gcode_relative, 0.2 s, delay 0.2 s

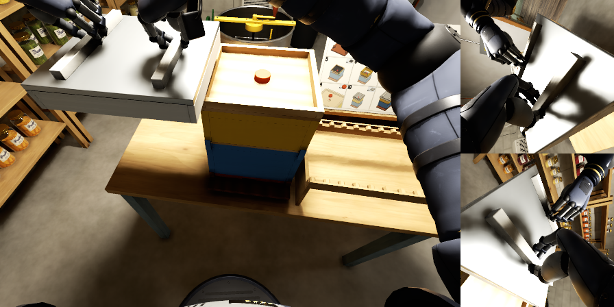R 560 91 484, 50 -8 -86, 17 99 1, 14, tips 16 32 124, 24 61 126, 7 61 125, -10 42 56, -22 42 51. L 590 271 483, 49 -9 -87, 18 98 0, 14, tips 15 -36 124, 21 -65 125, 4 -65 126, -12 -58 121, -27 -61 110. Base. Camera 125 -2 701, 59 -2 -81, -4 -100 0

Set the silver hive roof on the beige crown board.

T1 G91 G1 X7.4 Y-41.4 Z-0.2 A0.0 B0.0 C0.0 S0.1
T2 G91 G1 X6.6 Y-41.5 Z0.7 A0.0 B0.0 C0.0 S0.5
